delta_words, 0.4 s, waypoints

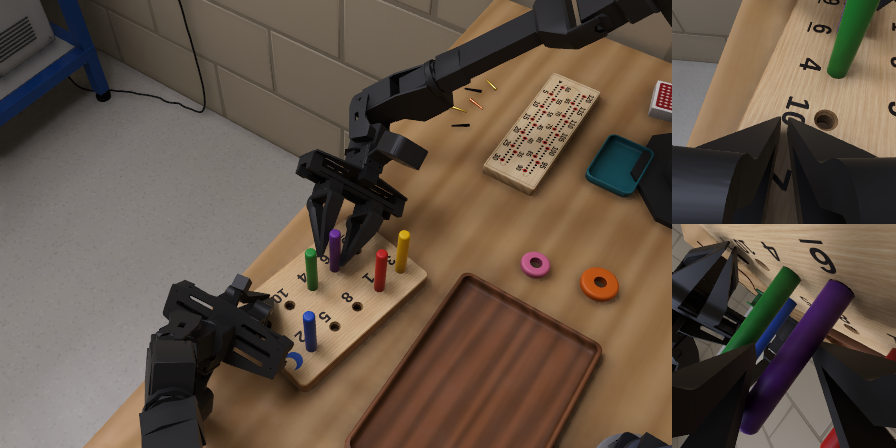R -7 706 470, -24 26 -93, 78 63 -2, 31. L -93 741 418, 36 65 67, 86 5 -51, 4. Camera 771, -1 81 59, 100 1 0

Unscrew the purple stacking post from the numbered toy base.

R right 1 near 1 tipaway 1 ccw 3 tipleft 1 close 10 L right 0 tipaway 0 open 1
